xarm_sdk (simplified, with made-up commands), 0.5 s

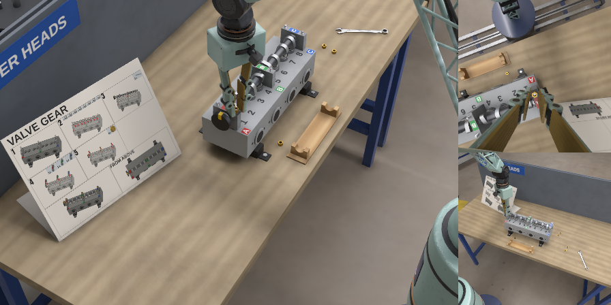R 707 -6 203, 0 0 -100, 47 88 0, 20. Camera 59 1106 1438, 35 -58 -74, -86 -51 0
arm.set_servo_cartesian([707.1, -6.4, 203.5, -179.9, -0.2, 151.8])
arm.set_gripper_position(99)

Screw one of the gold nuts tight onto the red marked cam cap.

arm.set_servo_cartesian([707.2, -6.3, 203.2, -180.2, 0.1, 147.1])
arm.set_gripper_position(0)
